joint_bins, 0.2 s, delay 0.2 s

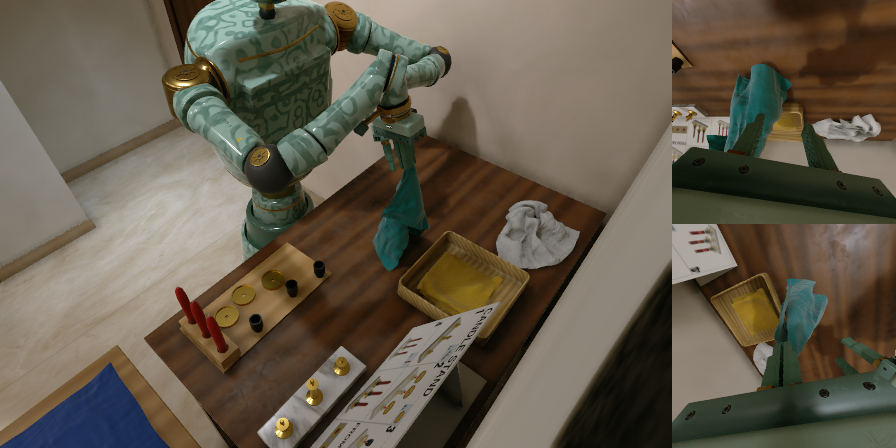R joints 91 13 -66 97 120 -132 42, 497 -3 316, 23 11 -97, -97 14 -22, 2. L joints 69 44 -72 140 81 -111 102, 412 118 201, 48 -18 -86, 35 94 0, 52. Torso joints 314. Base. Camera 897 -651 897, -48 50 -72, 74 67 -2

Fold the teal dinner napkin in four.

128 128 128 128 128 128 128 7 128 128 128 128 128 128 128 120 128 128 128 128
